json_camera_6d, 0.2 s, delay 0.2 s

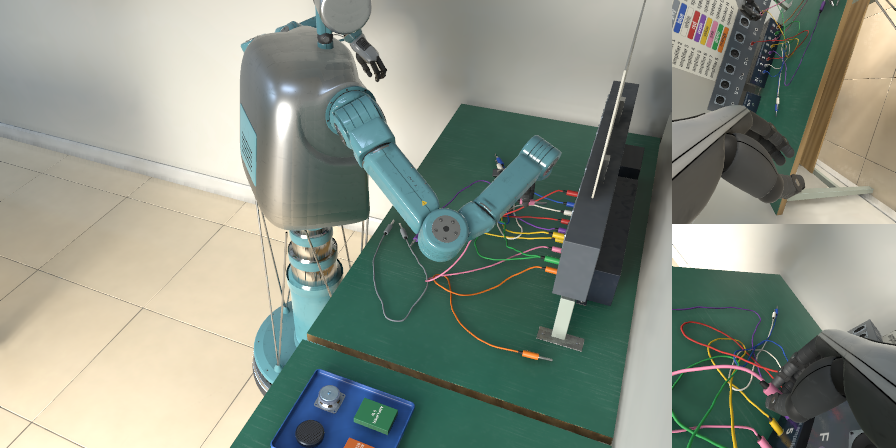R 465 -64 1545, 11 77 63, 24 -64 73, 8, tips 15 33 124, 20 56 126, 3 56 126. L 126 -493 2091, 29 59 76, -67 -44 60, 24, tips 15 -27 124, 21 -66 125, 4 -66 125. Base. Camera 1114, -4 -78 -62
{"right": {"position": [0.465, -0.064, 1.545], "rotation": [-0.964, -0.069, 0.255, 0.239, -0.638, 0.732], "gripper": 0.008, "thumb": [0.015, 0.033, 0.124], "index": [0.020, 0.056, 0.126], "middle": [0.003, 0.056, 0.126]}, "left": {"position": [0.126, -0.493, 2.091], "rotation": [-0.681, 0.682, -0.266, -0.671, -0.437, 0.598], "gripper": 0.024, "thumb": [0.015, -0.027, 0.124], "index": [0.021, -0.066, 0.125], "middle": [0.004, -0.066, 0.125]}, "base": [0.000, 0.000, 0.000]}

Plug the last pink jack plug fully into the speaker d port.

{"right": {"position": [0.526, -0.134, 1.634], "rotation": [-0.923, -0.144, 0.358, 0.366, -0.620, 0.694], "gripper": 0.000, "thumb": [0.016, 0.051, 0.118], "index": [0.020, 0.043, 0.121], "middle": [0.004, 0.050, 0.123]}, "left": {"position": [0.126, -0.493, 2.091], "rotation": [-0.681, 0.682, -0.266, -0.671, -0.436, 0.599], "gripper": 0.024, "thumb": [0.015, -0.027, 0.124], "index": [0.021, -0.066, 0.125], "middle": [0.004, -0.066, 0.125]}, "base": [0.000, 0.000, 0.000]}
